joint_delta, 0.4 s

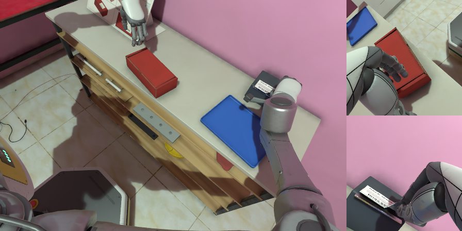R joints 62 66 -85 78 -13 -21 114, 837 -388 863, 53 3 -85, 84 3 53, 0, tips 18 47 133, 18 57 135, 7 48 68, -11 46 60. L joints 68 50 -53 92 101 -87 -47, 656 192 885, 1 24 -97, 18 95 24, 68, tips 12 -9 134, 25 -93 136, 7 -94 135, -12 -95 131. Torso joints 616. Base. Camera 230 -359 1372, 45 30 -84, 66 -75 9

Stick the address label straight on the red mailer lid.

R731479215482823556379501t501523489i506470484m500499500r500499501 L500500500501500500500499t500500500i500500500m500501500r500500500 B500500500
